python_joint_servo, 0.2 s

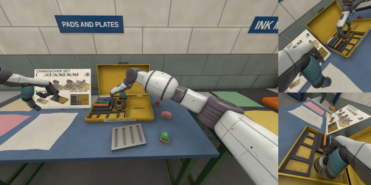R joints 112 17 -72 78 88 -67 -22, 816 147 903, 1 0 -100, 21 98 0, 47, tips 21 23 153, 30 91 155, 6 91 155. L joints 90 86 -40 113 90 -69 6, 652 470 1026, 1 0 -100, -94 35 -1, 39, tips 21 -17 153, 21 -99 155, 8 -54 93. Torso joints 325. Base. Camera 257 0 1302, 88 0 -48, 0 -100 0
right.servo_j([1.955, 0.298, -1.251, 1.365, 1.539, -1.166, -0.377])
right.gripper.move(0.047)
right.move_thumb(0.021, 0.023, 0.153)
right.move_index(0.030, 0.091, 0.155)
right.move_middle(0.006, 0.091, 0.155)
left.servo_j([1.579, 1.501, -0.699, 1.971, 1.574, -1.198, 0.110])
left.gripper.move(0.039)
left.move_thumb(0.021, -0.017, 0.153)
left.move_index(0.021, -0.099, 0.155)
left.move_middle(0.008, -0.054, 0.093)
torso.move(0.325)
base.move(0.000, 0.000, 0.000)

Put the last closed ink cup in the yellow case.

right.servo_j([1.950, 0.299, -1.252, 1.366, 1.536, -1.163, -0.379])
right.gripper.move(0.032)
right.move_thumb(0.023, 0.045, 0.149)
right.move_index(0.029, 0.078, 0.151)
right.move_middle(0.006, 0.084, 0.153)
left.gripper.move(0.040)
left.move_middle(0.008, -0.055, 0.092)
